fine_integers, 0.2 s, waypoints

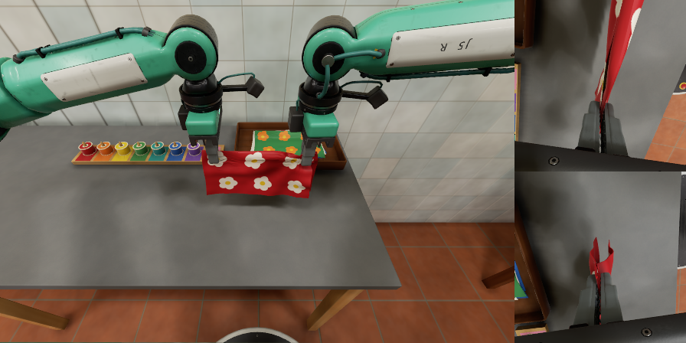R 473 -104 208, 0 0 -100, -100 -4 0, 3. L 480 92 208, 0 1 -100, -100 -4 0, 3. Base. Head 0 46. Camera 136 -2 516, 70 0 -72, 0 -100 0
47346,-10370,20815,22591,-21768,-22,293,48002,9215,20828,-22662,21670,19,333,0,0,0,24,7977

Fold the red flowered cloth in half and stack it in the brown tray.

47300,-10223,20850,22530,-21857,149,0,47954,9382,20836,-22661,21692,-60,71,79,-4463,5,27,7976
